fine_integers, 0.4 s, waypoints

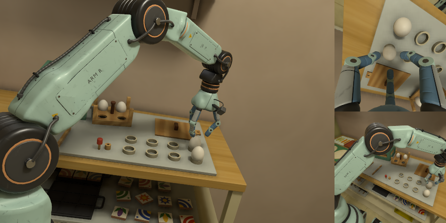R 396 -439 91, 1 3 -100, 14 99 3, 51, tips 0 -34 147, 29 17 147, -29 17 147. Base. Camera -518 -192 488, 93 -13 -35, -7 -98 18
39641,-43899,9094,2147,31238,431,5128,0,-3365,14697,2931,1684,14680,-2903,1665,14679,0,0,0

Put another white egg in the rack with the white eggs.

39761,-43907,4408,2165,31241,416,5110,0,-3363,14702,2925,1673,14686,-2891,1668,14685,10,-6,-2
